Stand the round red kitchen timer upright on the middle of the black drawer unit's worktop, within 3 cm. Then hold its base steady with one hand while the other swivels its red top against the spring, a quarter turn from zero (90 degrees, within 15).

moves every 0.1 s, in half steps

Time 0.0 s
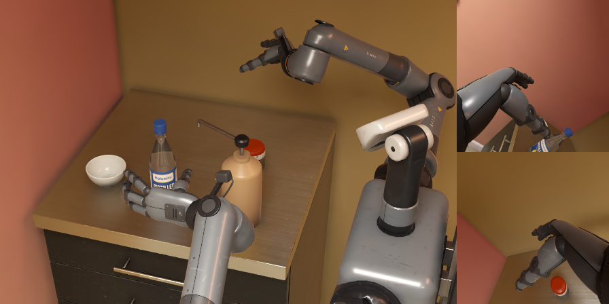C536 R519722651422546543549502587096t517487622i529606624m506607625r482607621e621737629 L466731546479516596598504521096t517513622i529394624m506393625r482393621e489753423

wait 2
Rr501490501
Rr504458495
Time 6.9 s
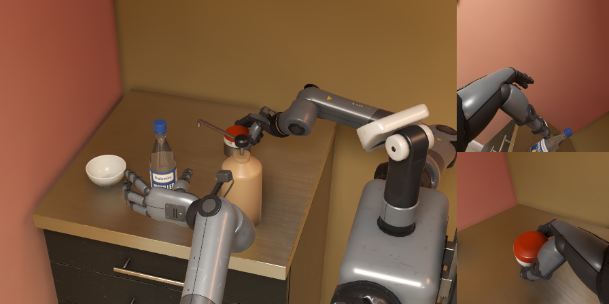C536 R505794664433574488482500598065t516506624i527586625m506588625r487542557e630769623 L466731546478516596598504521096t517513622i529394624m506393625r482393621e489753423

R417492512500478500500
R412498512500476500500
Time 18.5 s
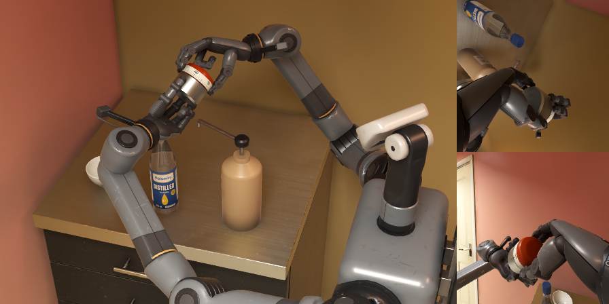C536 R485710609440553440423441524064t517506624i527587625m506585624r486543556e578775632 L478717603560447560486419443079t517501624i528406625m506405625r487460567e488764493

L501498498t500499500i500502500m500505500
Lt500495500i499506500m500505500
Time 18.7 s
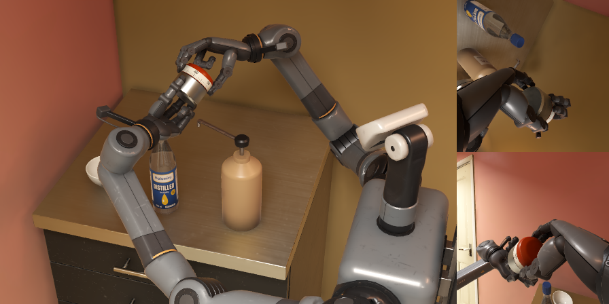C536 R485710609440553440423441524064t517506624i527587625m506585624r486543556e578775632 L478717603560447560486419443081t517503624i528405625m506405625r487460567e488764493

Lt500495500m500505500
Lt500496500i500505500m500505500
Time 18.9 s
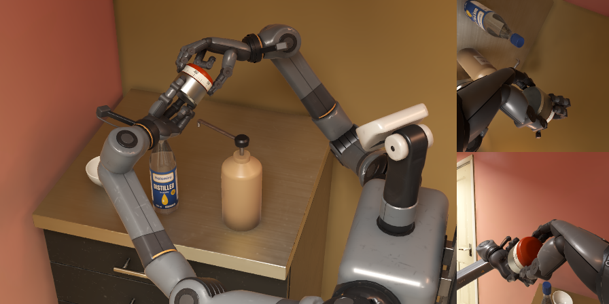C536 R485710609440553440423441524064t517506624i527587625m506585624r486543556e578775632 L478717603560447560486419443073t517499624i528410625m506409625r487460567e488764493

Lt500501500i499506500m500505500
Lm500505500
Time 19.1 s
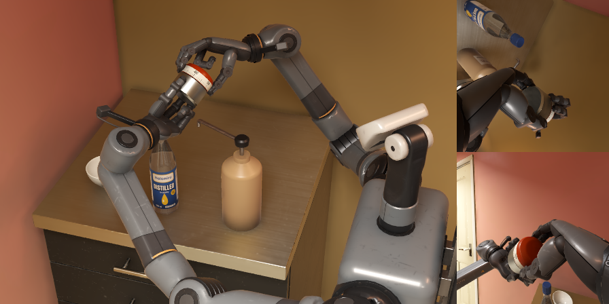C536 R485710609440553440423441524064t517506624i527587625m506585624r486543556e578775632 L478717603560447560486419443070t517498624i527413625m506412625r487460567e488764493

Li499505500m500500499
Li499505500m500499500
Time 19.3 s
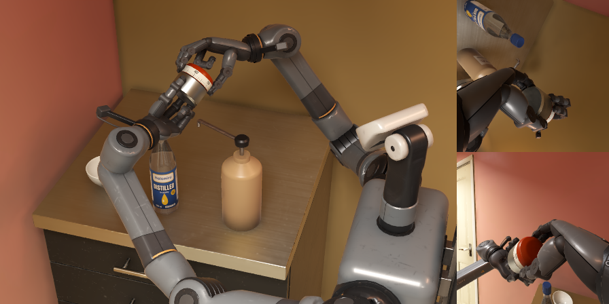C536 R485710609440553440423441524064t517506624i527587625m506585624r486543556e578775632 L478717603560447560486419443069t517500624i527415625m506413624r487460567e488764493

Lt500491500m500505499r500500499
Lt501475499i499511499m500513498r500500497
Lt502461496i499518498m500519497
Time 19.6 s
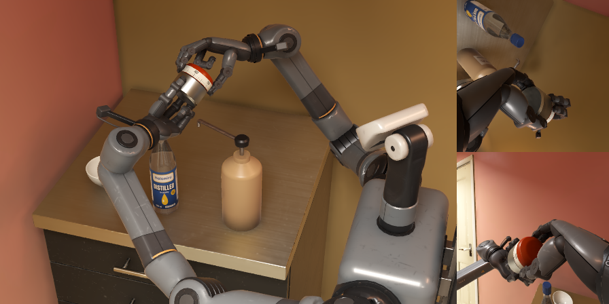C536 R485710609440553440423441524064t517506624i527587625m506585624r486543556e578775632 L478717603560447560486419443066t517497624i527416625m506414624r487460566e488764493

Lt502460494i498520497m500519496r500500497
Lt503459494i498522497m500521496r500500497
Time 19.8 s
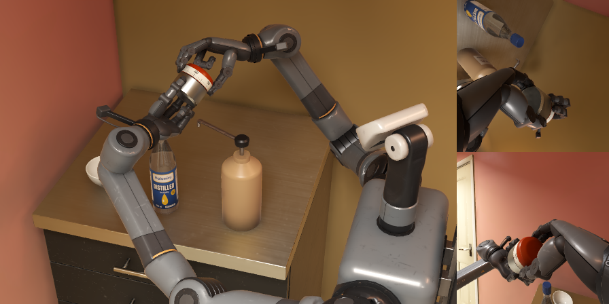C536 R485710609440553440423441524064t517506624i527587625m506585624r486543556e578775632 L478717603560447560486419442064t517496624i527417625m506415624r487460564e488764493

Lt503459493r500500497
Lr500500497
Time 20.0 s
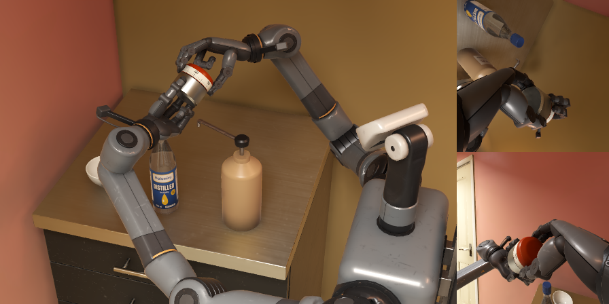C536 R485710609440553440423441524064t517506624i527587625m506585624r486543556e578775632 L478717603560447560486419443064t517496624i527417625m506415624r487460562e488764493

Lr500500497
hold
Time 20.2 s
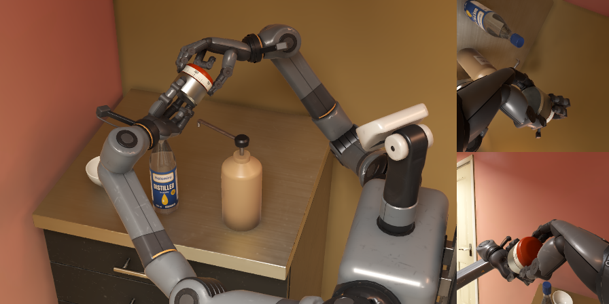C536 R485710609440553440423441524064t517506624i527587625m506585624r486543556e578775632 L478717603560447560486419443064t517496624i527417625m506415624r487460561e488764493

Lm500521495r500499497
hold
hold
